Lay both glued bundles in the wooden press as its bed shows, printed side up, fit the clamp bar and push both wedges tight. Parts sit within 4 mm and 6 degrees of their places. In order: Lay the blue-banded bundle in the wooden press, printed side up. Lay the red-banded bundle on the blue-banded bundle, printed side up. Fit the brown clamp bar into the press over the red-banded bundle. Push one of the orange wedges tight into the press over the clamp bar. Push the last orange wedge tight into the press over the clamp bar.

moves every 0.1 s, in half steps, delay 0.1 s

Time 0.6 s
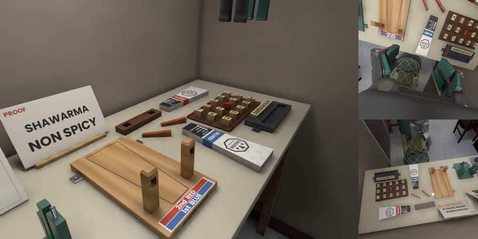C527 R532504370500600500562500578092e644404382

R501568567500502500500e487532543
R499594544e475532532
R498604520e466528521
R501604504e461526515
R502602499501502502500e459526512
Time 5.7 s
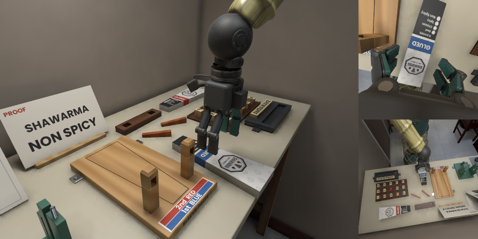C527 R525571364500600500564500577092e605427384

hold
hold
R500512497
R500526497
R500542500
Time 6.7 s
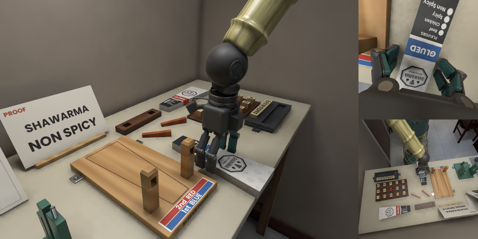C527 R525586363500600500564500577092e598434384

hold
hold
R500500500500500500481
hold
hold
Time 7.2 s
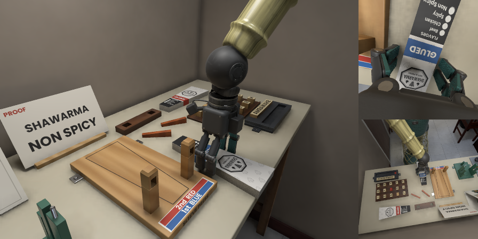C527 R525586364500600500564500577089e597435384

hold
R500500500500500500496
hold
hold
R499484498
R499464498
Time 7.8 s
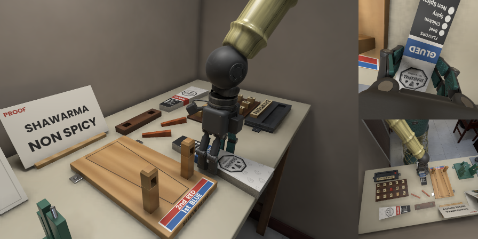C527 R525586364500600500564500577075e597435385

R502432499
R500406500e555456506
R497392500e561456506
R493396498500498500500e555460506
R488416497500488500500
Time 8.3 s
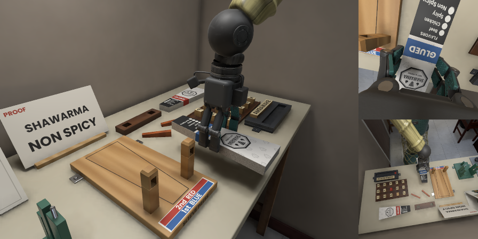C527 R525567363500600500564500577075e608425385

R484440495500478500500
R478458494500462500500
R475464494500446500500
R471468492500434500500e501532537
R465472491500428500500e495540539
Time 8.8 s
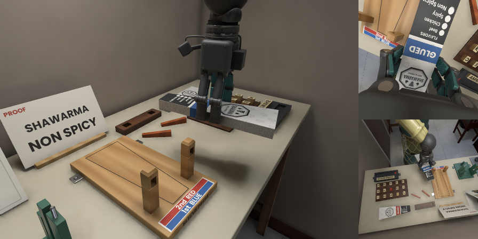C527 R520550362500600500539500592075e615423389

R460478491500426500500e486542534
R459484489500426500500e479542529
R457488487500424500500e474542522
R456492489500424500500e472544519
R454496490501424502500e469546516
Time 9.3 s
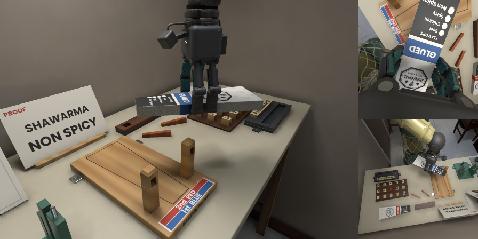C527 R509544360500600500469500595075e610434397

R455498487500426503500
R455500487500424500500
R455500487500424500500
R455502487500424500500e466546506
R456504489501426502500e466548506
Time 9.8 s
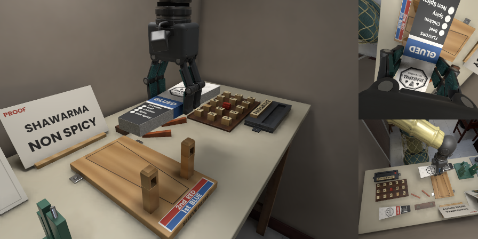C527 R497544356500600500413500550075e601446400

R457508490501426502500e467546500
R459512489501424502500e468544497
R460516488500424500500e468544497
R464520490500424500500e469544496
R468526492501424502500e473546498
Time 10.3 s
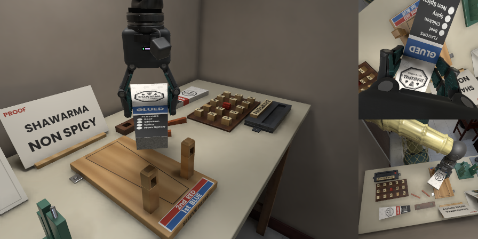C527 R485547354500600500402500480075e591460400

R471530492501428502500
R477534493500438500500
R481538495500452500500
R485550497501468502500e483538501
R488560497500482503500e484540502
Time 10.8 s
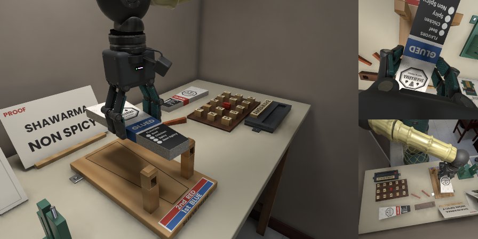C527 R477556352500600501432501426075e584471399

R493572498498492501500e484544502
R499576498500498500500e486542501
R500556500
R502530499
R502510499
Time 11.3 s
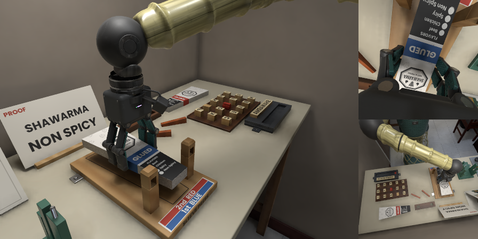C527 R475574351500600500439500421075e580482399

hold
hold
hold
hold
R501510502
R501522502
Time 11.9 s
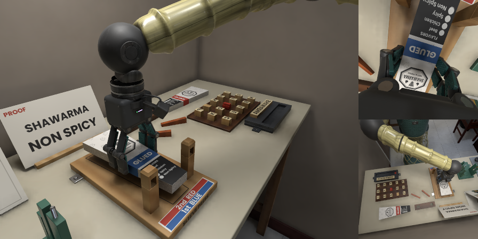C527 R476575351500600501439500421075e580482399

R503528500
R503526500
R503516500
R500508500500500500516
hold
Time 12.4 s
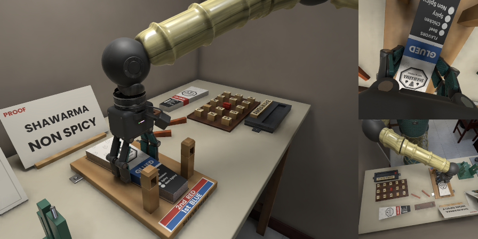C527 R476582352500600500439500421075e580485399

hold
hold
hold
hold
R501484502e504498505
R501466504e509486505
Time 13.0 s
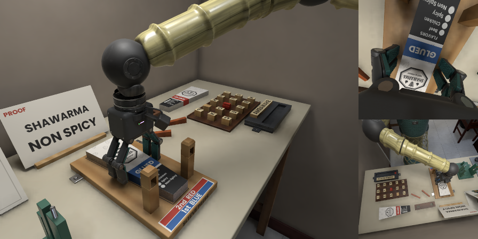C527 R476582352500600500439500421092e579485399

R505442516e517472509
R510424535500502500500e529462518
R517426568500510500500e543462533
R524446593500520500500e550472542
R529470612500532500500e554484547
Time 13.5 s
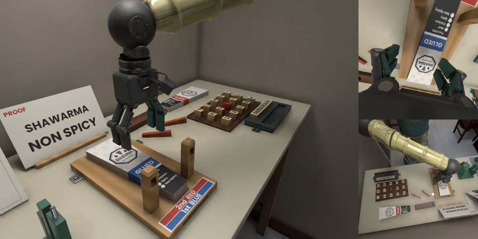C527 R479565363499600501435500424092e586477404

R530490621499544498500e556492546
R530498621499552498500e552496541
R532498622500558500500e551496539
R530500621502558499500e546496533
R530498621502558499500e543498530
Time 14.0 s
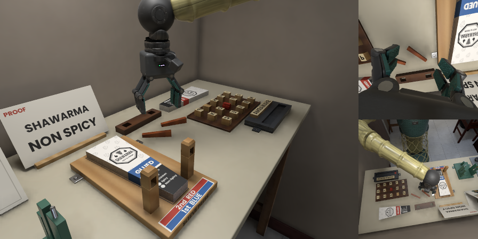C527 R488563396499600500408499462091e601475416

R530500621500560500500e540502529
R532500622500560500500e538502526
R532500622502558499500e534504521
R530498621502558499500e529506518
R529500619500558500500e526510518
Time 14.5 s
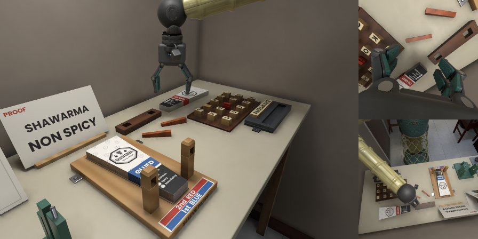C527 R496563430500600500402500518091e612476423

R531500618500554500500e522512516
R532508620502546499500e515518513
R529516612502536499500e509526511
R521530590503522500500e503532510
R516540563503512500500
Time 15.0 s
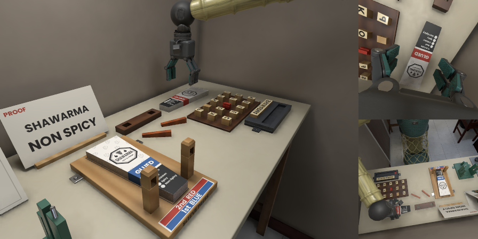C527 R505565462500600499419501558092e617481428

R509532531
R502520509
R499508498
R499504498
hold
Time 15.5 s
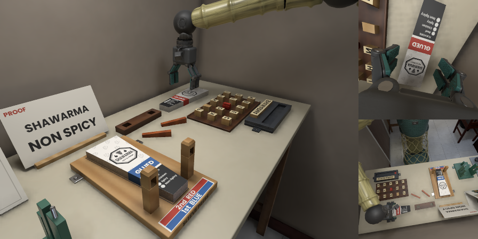C527 R506572468500600500420500561092e616486429

hold
hold
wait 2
R502510499
R502524499
R501542502
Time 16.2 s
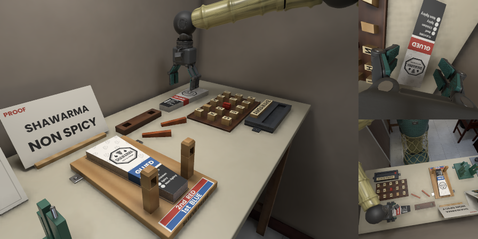C527 R506573468500600500420500560092e616486429

R501550502
R501550502
R500540500498500501500e500524503
R500524497e501520504
R500510497
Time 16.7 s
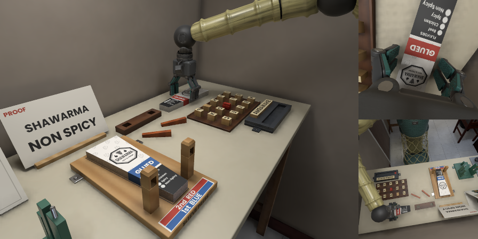C527 R507585469500600500420500560092e615492429

R500502500
hold
hold
R500500497500500500481
hold
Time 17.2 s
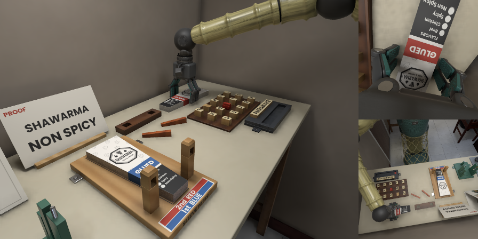C527 R507587469500600499420500560092e615494430

R500498500
hold
hold
hold
R499482498500500500496
R499462498
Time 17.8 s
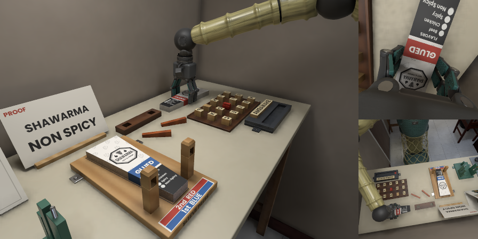C527 R507587469500600499420500560075e615494430

R502430499
R502404499502498499500e513456497
R500386497502494499500
R496386488500488500500
R488398459500476500500
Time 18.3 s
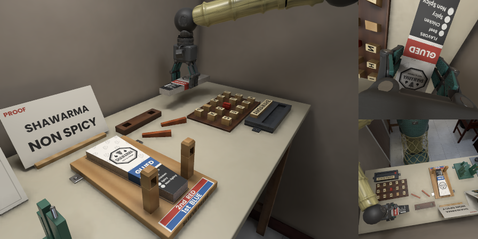C527 R507567469500600500419500559075e618483429

R480420425499468498500e503458488
R472452395499460498500e497468487
R470484379499456498500e490478487
R468498373500454500500e483482485
R466500372500452500500e478486482
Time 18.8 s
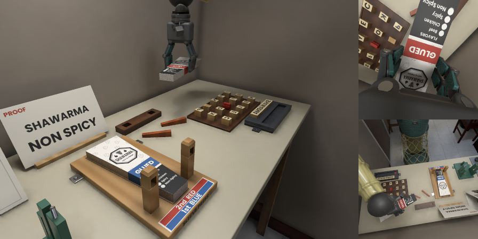C527 R501549447500600500405500530075e618472426

R467500369500452500500e471490479
R466498372499454498500e467494477
R468498373497454500500
R468500373498454501500
R468500373498454501500e458496469
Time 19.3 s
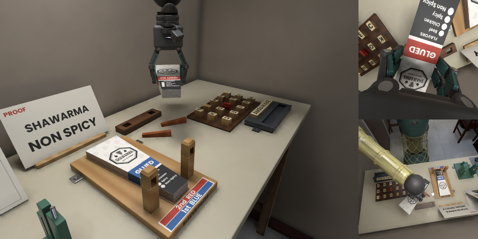C527 R492549412501600500401501485075e609469419

R468498373500454500500e453500466
R468500373500454500500e451502462
R468500373500454500500e447504458
R469500372497454500500e444506454
R470506376497458500500e446508453
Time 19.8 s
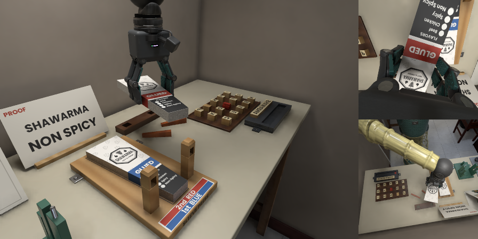C527 R483549377500600501417501444075e596468409

R474534394498464501500e448520459
R478564419500472500500e454534467
R487580454500484500500e467544483
R498580484498492501500e482542499
R502556499e492532506
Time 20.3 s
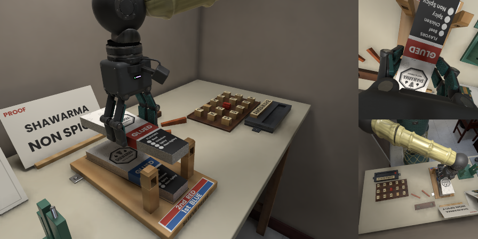C527 R476561352501600500438501422075e583475399

R501530502
R500512500
hold
hold
hold
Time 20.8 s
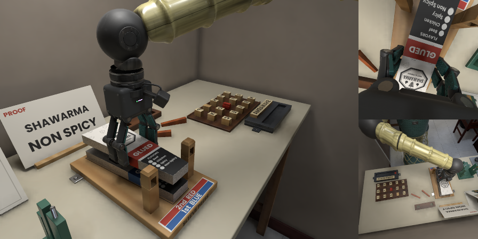C527 R476570351501600499439500421075e581480399

hold
R500510500503500500500
R500520500
R500526500
R501524502
R502516499
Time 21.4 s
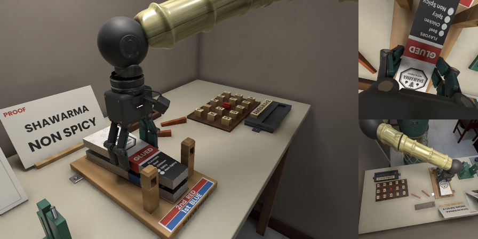C527 R476574352501600501439501421075e581481399

R502508499500500500516
hold
hold
hold
hold
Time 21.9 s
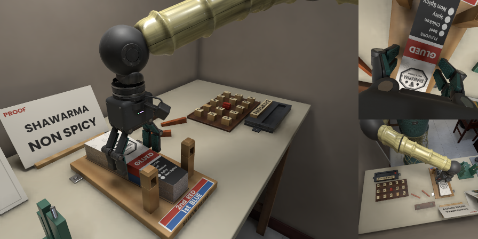C527 R476577352501600500439501421091e580482399

hold
R499484498
R498468501e507488502
R499448511500506500500e512480506
R498440527500514500466e516472508
R493454553500526500500e516480511
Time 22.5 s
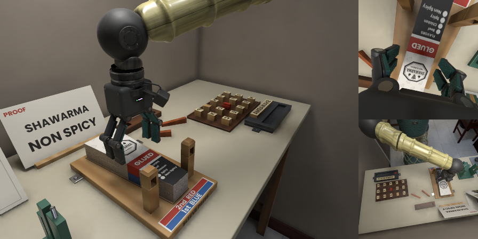C527 R476568354500600500436501423091e582480399

R490480576500540500500e517494515
R486496589500554500500e514500515
R487500594500566500500e513500513
R489498590500570500500e509500511
R489498590500570500500e506502508
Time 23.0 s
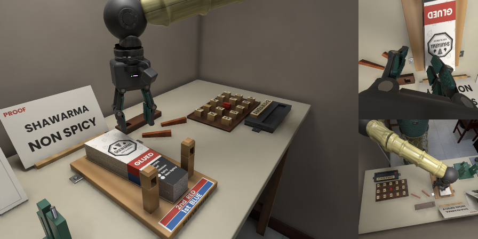C527 R473564376501600500408501462057e586477403

R487500588503570500500e505504506
R487502591503572500500
R487500591500572500500
R489500590500570500500
R489504587503560500500e494518499
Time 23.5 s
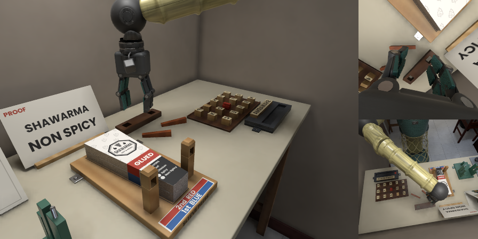C527 R470564401501600499404501529057e587479405

R490512581503548500500e491530502
R491530557501534502500
R495542532501520502500
R499538511
R500524503502502499500
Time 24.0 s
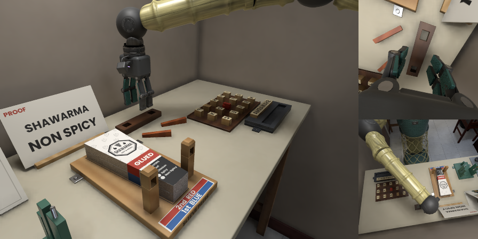C527 R468571417500600500420501560057e584486405

R500510500
hold
hold
R502510499
R502522499
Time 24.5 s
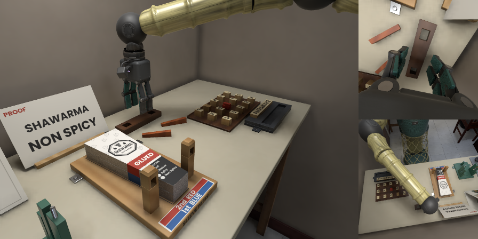C527 R468573417501600500420501560057e584487404

R503536500
R501546502500500503500
R500546500
R500536500
R502522499
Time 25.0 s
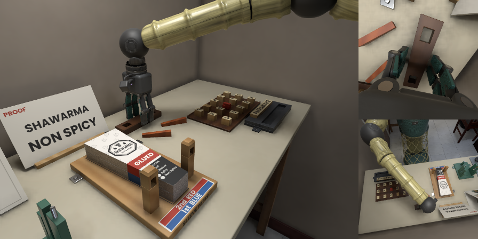C527 R468584417500600500420500560057e583492405

hold
R500500500
R500500500500500500480
hold
hold
hold
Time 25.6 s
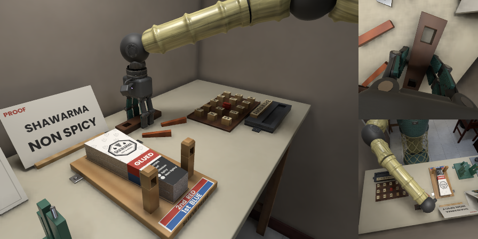C527 R468586417500600500420500560046e583493405

hold
hold
R499482498e502498503
R499462498500500500490
R500432500
R502406496
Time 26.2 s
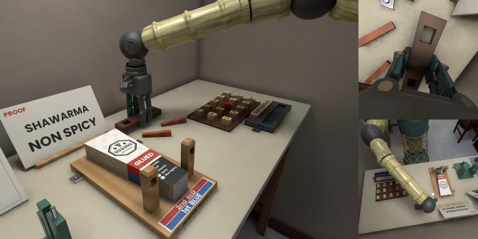C527 R468583417500600500420500560044e583492405

R508390481e518436501
R515392461e525434503
R524412430
R535440405
R540466385e527440499
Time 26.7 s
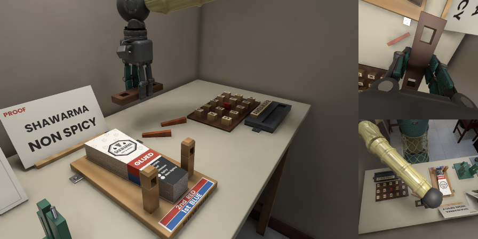C527 R471556409499600500420499560043e589474406

R544486377e522452496
R544498377499502498500e515458491
R544500374e509460485
R545500372497502500500e504462482
R545500372e500464477
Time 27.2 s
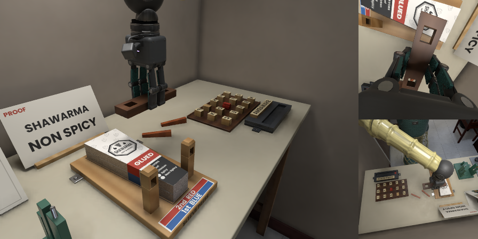C527 R483552376499600501421499561043e595460403

R544500374e494466472
R542504379e491470469
R538508395e487478470
R531510413e486484473
R520512444
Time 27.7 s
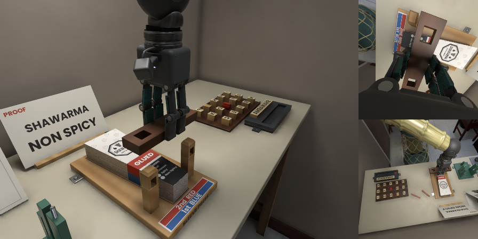C527 R494553344499600500421499561043e594450396

R511512471
R504508489
hold
hold
hold
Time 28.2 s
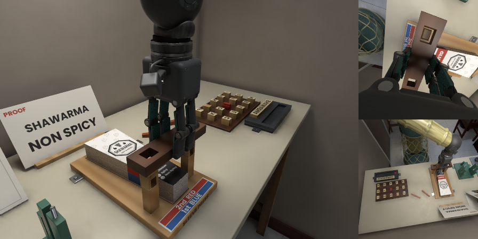C527 R497555336499600499421500561043e592449393

hold
R500500500
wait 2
R499508498500502500500
R497518500
R497526500
R500528500
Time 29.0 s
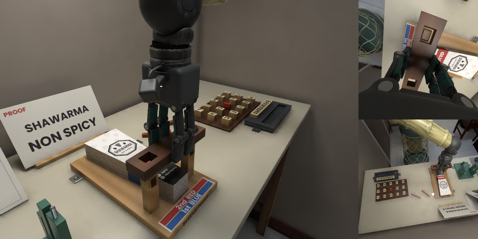C527 R497558336499600499422500562043e591450393

R502536499e488522504
R500544500
R500544500
R502536499
R502522499
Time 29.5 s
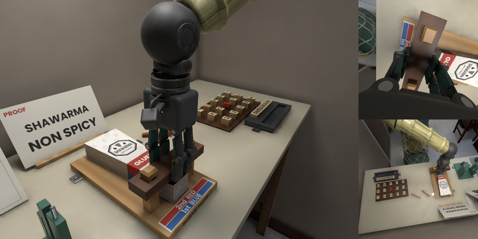C527 R497569336500600499422500562043e588455393

R500512500500500500516
hold
hold
hold
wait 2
R500484500
